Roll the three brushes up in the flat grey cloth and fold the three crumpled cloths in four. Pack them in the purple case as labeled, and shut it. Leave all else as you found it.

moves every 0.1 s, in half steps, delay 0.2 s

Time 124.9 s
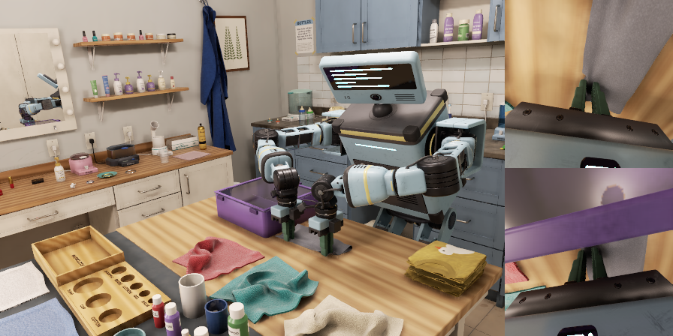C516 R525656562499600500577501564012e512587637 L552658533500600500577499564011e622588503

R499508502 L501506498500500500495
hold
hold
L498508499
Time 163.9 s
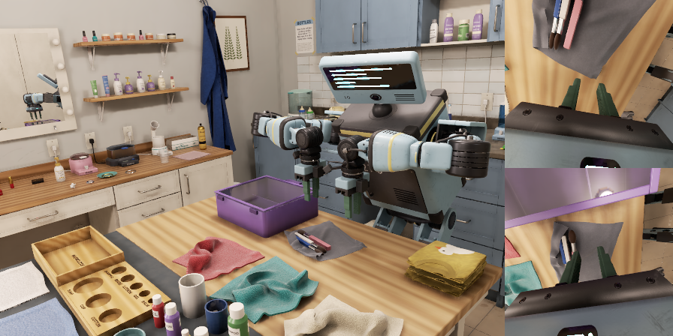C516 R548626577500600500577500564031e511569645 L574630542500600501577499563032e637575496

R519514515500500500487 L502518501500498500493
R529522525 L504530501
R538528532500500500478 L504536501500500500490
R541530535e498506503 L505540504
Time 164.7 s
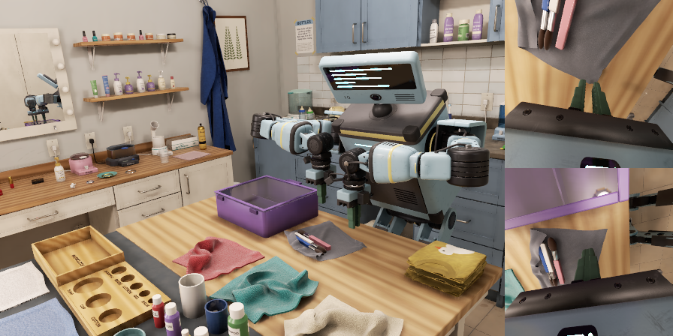C516 R559635586500600500577500564000e510571646 L576641543501600500577499564014e637580495

R513552510500500500500 L505538504500498500497e497516500
R505558506 L506540502
R502558501 L503538502500500500495
R500548500 L503532502
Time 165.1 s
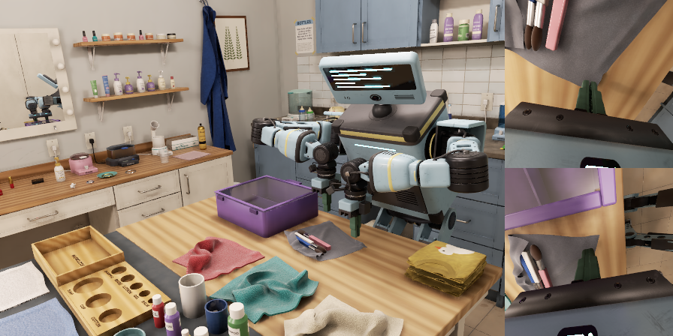C516 R563647590500600500577500564000e510578644 L577651543500600500576500565002e636585495

R500536500 L504522501
R502520501 L503510500
L500504500
hold
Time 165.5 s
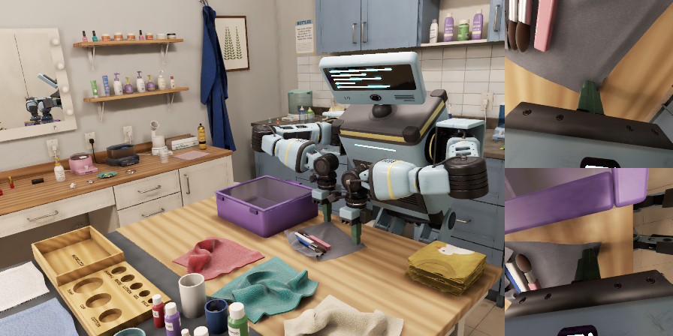C516 R563655590500600500577500564000e510583643 L578656544500600500577500564000e636587495

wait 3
R500502500 L500502500
R500504500 L500504500
R500506500 L500506500
L500506500
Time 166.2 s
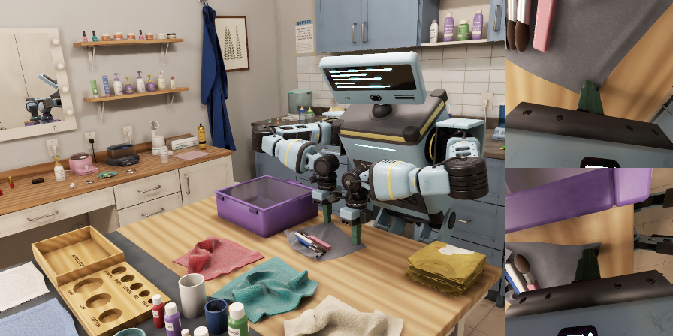C516 R563655590500600500577500564000e510583643 L578656544500600500577500564000e636588495

R500504500
R500504500 L500504500
R500506500 L500504500
L500504500
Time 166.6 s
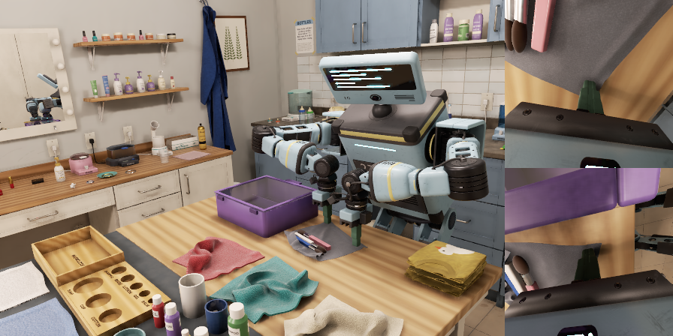C516 R563656590500600500577500564000e510584643 L578657544500600500577500564000e636588495

R500504500 L500504500
hold
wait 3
L504504501
R502504501 L514504505
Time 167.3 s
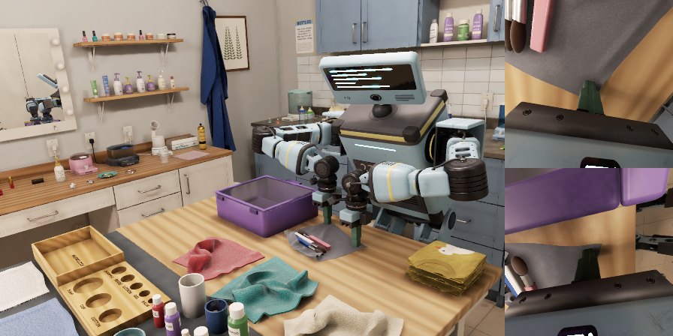C516 R563656590500600500577500564000e510584643 L578658544500600500577500564000e636589495

L519504507
R503502502 L521504509
R504504505 L521504509500500500500
R504504505 L523504510
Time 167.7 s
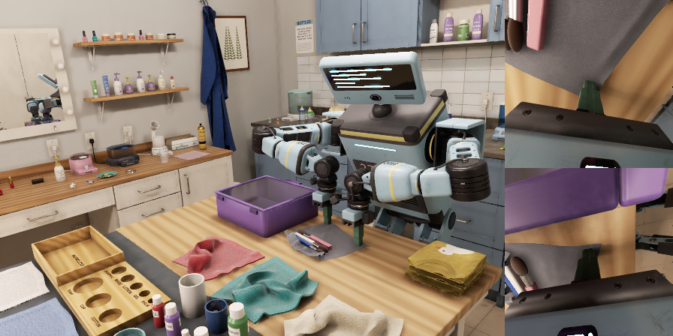C516 R564656590500600500577500564000e510584643 L581658545500600500577500564000e638589494

L524504508
R503504502 L522504507
R505504504 L521504509
R505504504 L523504510
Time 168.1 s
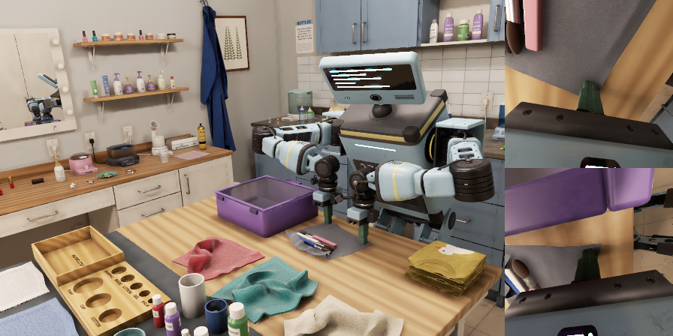C516 R564656590500600500577500564000e510584643 L585658547500600500576501564000e639589494

R505504504 L524504508
L522504507
R502502504 L522504507
R504504505 L523504510
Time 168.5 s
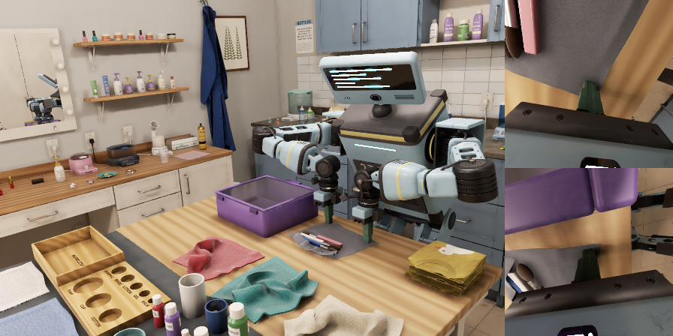C516 R565656591500600500577500564000e510585643 L589658548500600500577501564000e641589493

L523504510
R505504504 L522504507
L522504507
R504504505 L524504508
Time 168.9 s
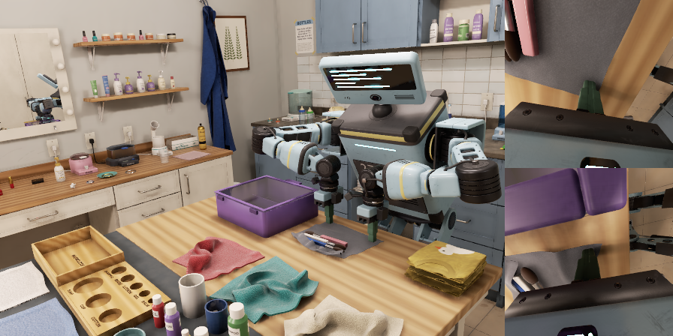C516 R565656591500600500577500564000e510585643 L593657550500600500576501564000e643590492

L524504508
R502504504 L522504507
R502504504 L519504505
hold
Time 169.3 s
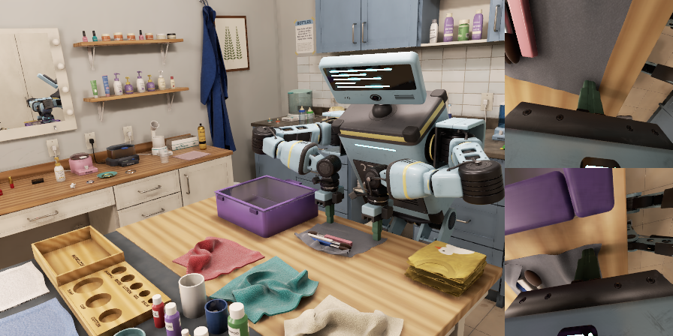C516 R566656592500600500577500564000e510585642 L598657552499600500576500564000e644590492

hold
hold
hold
R499486502502500501510 L501490498498500499510
R497466500502500501517 L498472499500500497517
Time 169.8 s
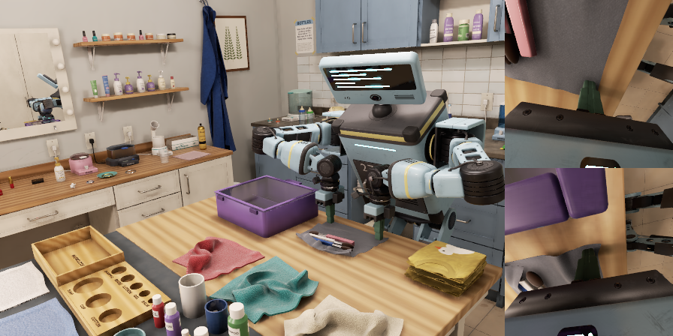C516 R566656592500600500577500564000e510585642 L599657553500600500576500564000e645590492

R495442496 L488452499
R489428494501500498510 L478442496500500500508
R483426489e502452514 L460444489500496500500
R475430483500500500505 L445450486500492500506
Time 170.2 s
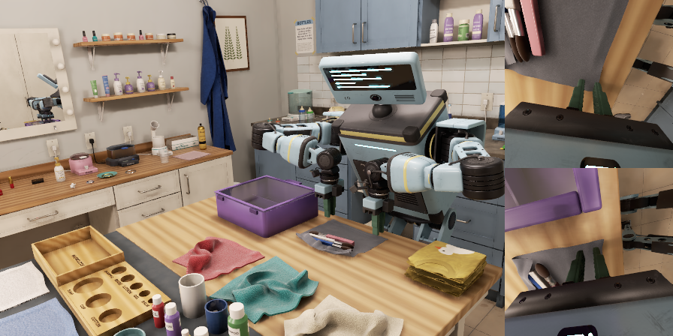C516 R566648592500600500577500564023e510581643 L598650552501600500576500565022e645587492

R471434482 L436454481500492500500
R467438484500500500505 L436460481500492500505
R461442488 L442464483500490500500e472478514
R455448493 L450470486500492500500e475476513
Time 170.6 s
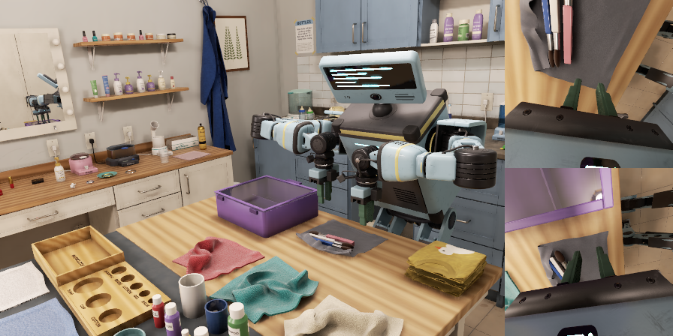C516 R559631588500600500577500564033e510571648 L584638549501600500572499569033e639580494

R446458498 L457478490500494500500
R438466502 L465484493500494500500
R431474507 L471492498
R425478512 L477496500499496502503
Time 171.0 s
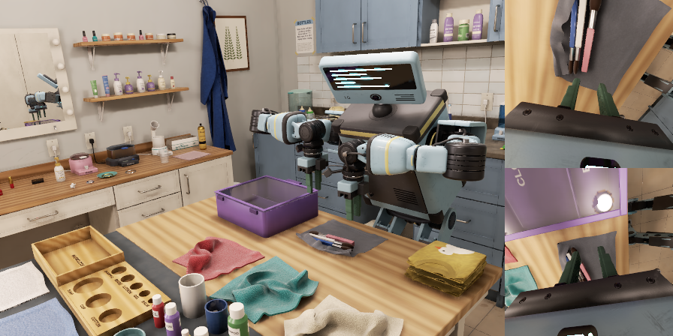C516 R550622588500600500577500564033e510568653 L575634546501600500569499572033e635577496

R422480513e496496545 L482500501
R422480513 L484500501500496500500
R436484511 L487502500
R455490509 L490502500500498500500
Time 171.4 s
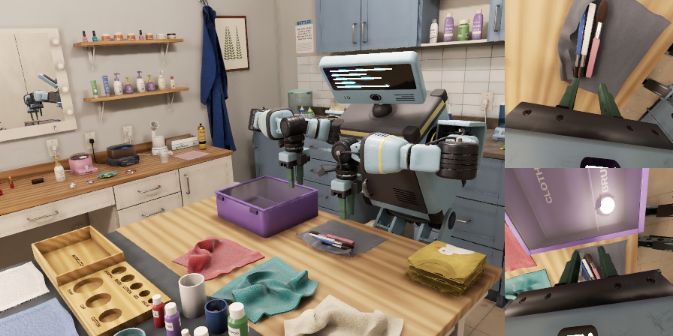C516 R533617590500600500577500564033e508568662 L570633546500600500567500574036e631576498

R478496503 L496500499
hold
R500500500
hold
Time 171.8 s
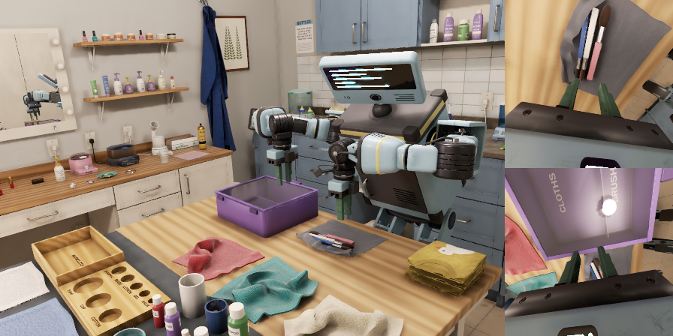C516 R525615591500600500577500564033e508568667 L569633546501600500566499575036e630576499

L499502502500500500497
L495512506
L493526512500500500494
L488540519
L483550525500500500495
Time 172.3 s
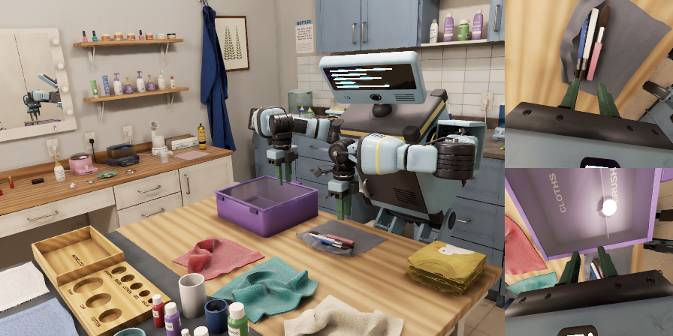C516 R525615592500600500577500564033e508568667 L568634547501600500566500575030e628578500

L482556527
L482554527500500503500
L486544522
L489532514e484510511
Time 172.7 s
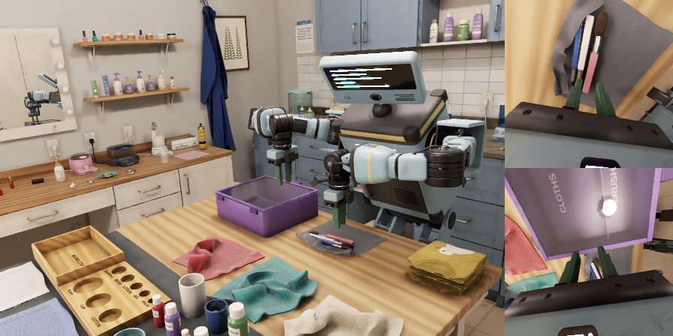C516 R525615592500600500577500564033e508568667 L566644552501600500566499575025e624582502

L494516508
L498504503
hold
hold
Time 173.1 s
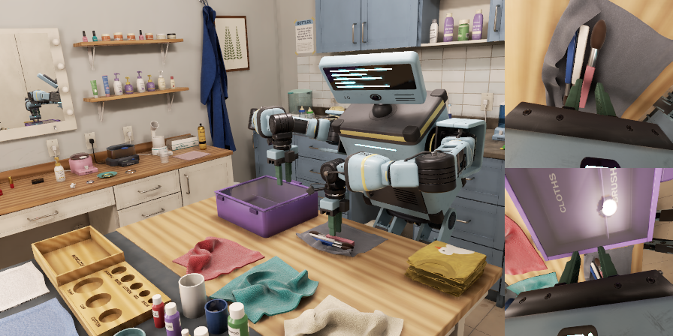C516 R525615592500600500577500564033e508568667 L563651555500600500566500575025e620585504

hold
L500504500
L500506500
L500508500
L500506500
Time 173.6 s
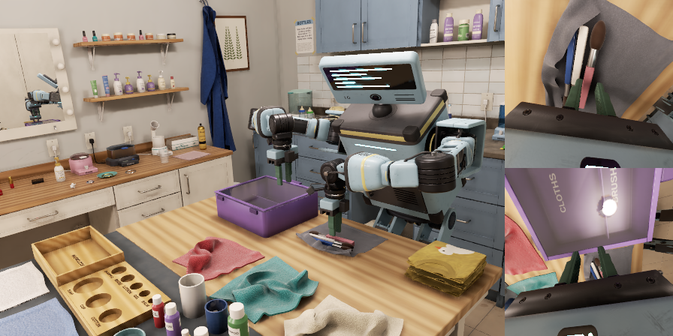C516 R525615592500600500577500564033e508568667 L563652555500600500566500575025e620586504

L500506500
L500506500
L500506500
L500506500
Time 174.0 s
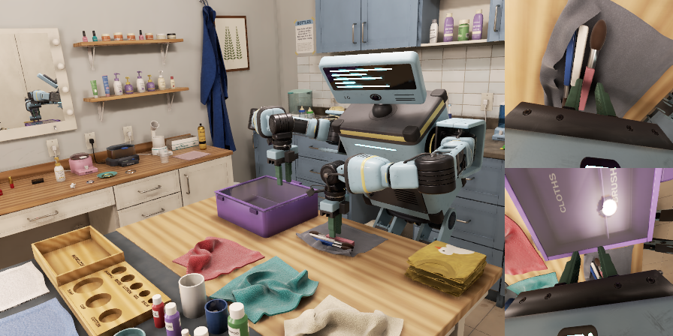C516 R525615592500600500577500564033e508568667 L563653555500600500566500575025e620587504

L500508500
hold
L500500500
hold
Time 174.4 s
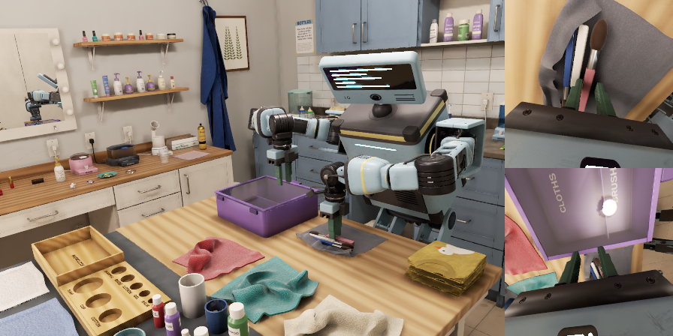C516 R525615592500600500577500564033e508568667 L563654555499600500566500575025e620587504

hold
hold
hold
hold
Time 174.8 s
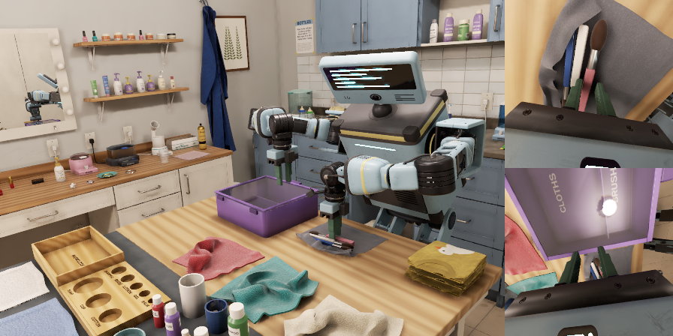C516 R525615592500600500577500564033e508568667 L563654555500600500566500575025e620587504

L500500500500500500496
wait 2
L500500500500500500496
hold
L500500500500500500496
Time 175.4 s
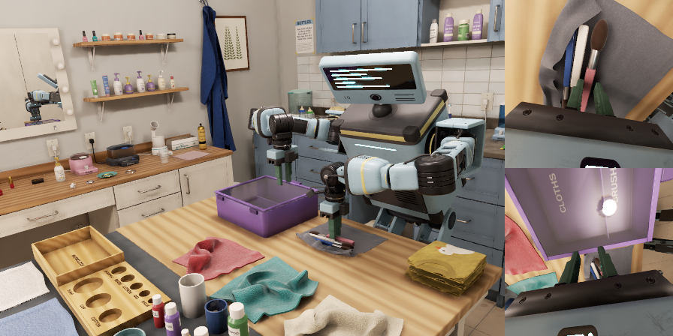C516 R525615592500600500577500564033e508568667 L563654555500600500566500575021e620587504

hold
hold
hold
hold
L502494501
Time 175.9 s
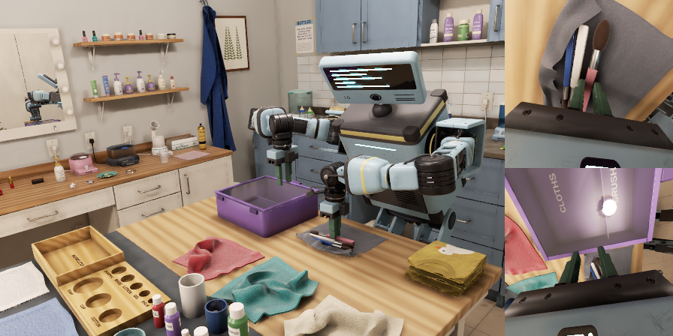C516 R525615592500600500577500564033e508568667 L563654555500600500566500575016e620587504

L503488502
L509484505500502500497
L511486506501504498500
L505492504501504498497
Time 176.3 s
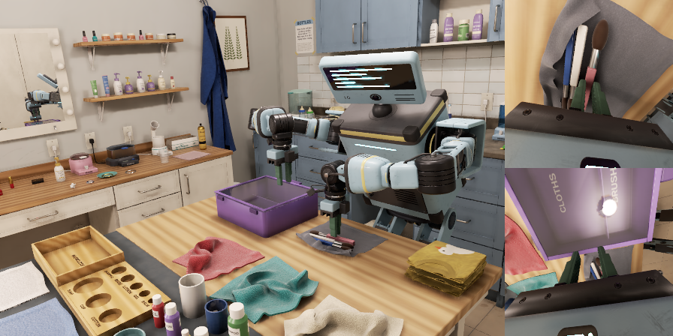C516 R525615592500600500577500564033e508568667 L564652556500600500566500575013e620587504

L502498501500502500497
hold
L500500500500500500497
L500500500
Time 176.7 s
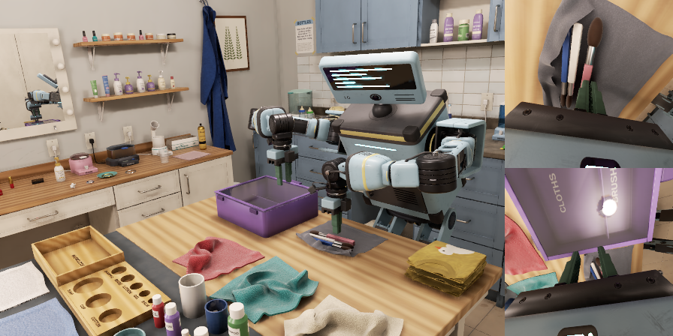C516 R525615592500600500577500564033e508568667 L565651556500600500568500574003e621586504

L500502500
L500504500
L500504500
L500504500
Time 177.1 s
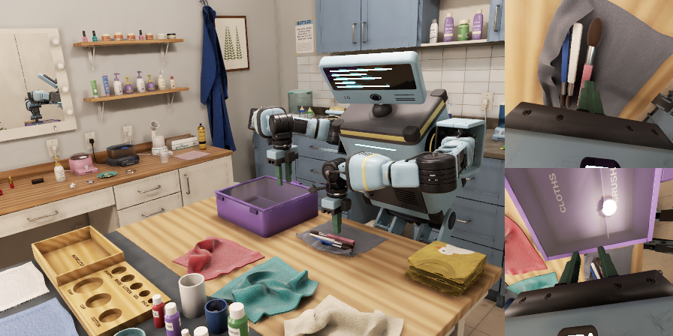C516 R525615592500600500577500564033e508568667 L565651556500600500568500574000e621586504

L500504500
L500504500
L500504500
L500504500
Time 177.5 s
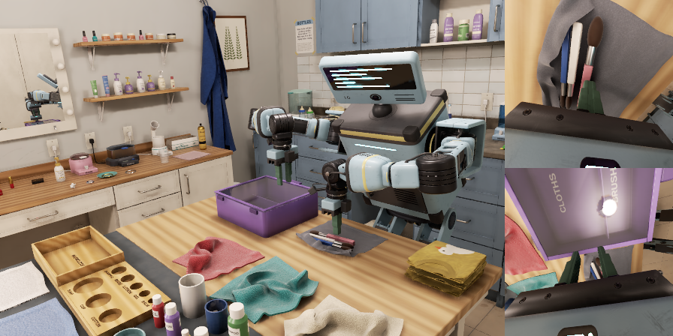C516 R525615592500600500577500564033e508568667 L565652556500600500568500574000e621586504

hold
hold
L502500501500500500526
hold
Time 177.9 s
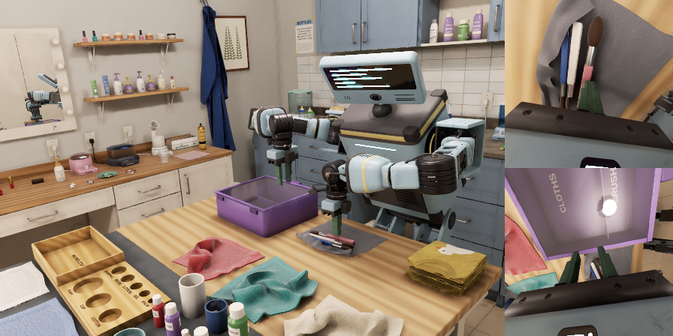C516 R525615592500600500577500564033e508568667 L565652556500600500568500574000e621587504

L500500500
hold
hold
hold
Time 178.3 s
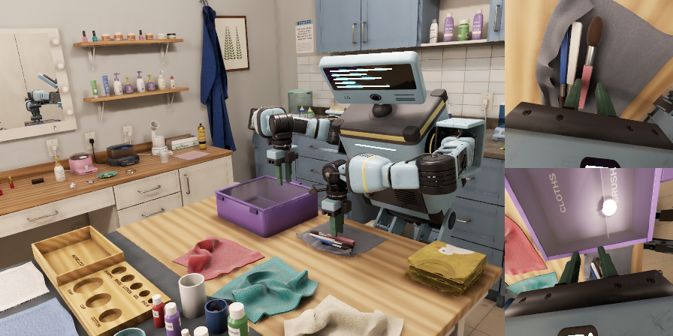C516 R525615592500600500577500564033e508568667 L565652556500600500568500574026e621587504

L506494505500504500500
L515488509500510500500
L523482513500516500503
L525478514499520502500
L514478505
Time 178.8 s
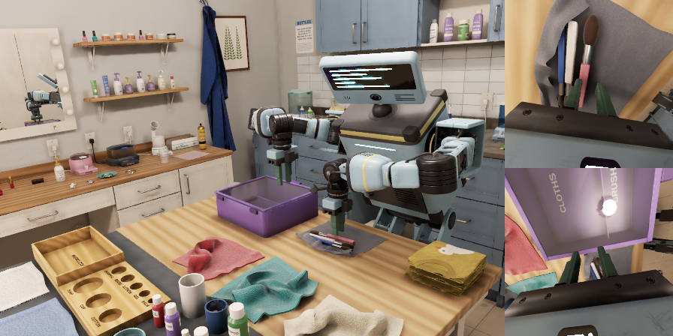C516 R525615592500600500577500564033e508568667 L566651557500600500570500571026e621586503

L499480494
L483486482501494498500
L471488472501486498500
L464488467500484500497
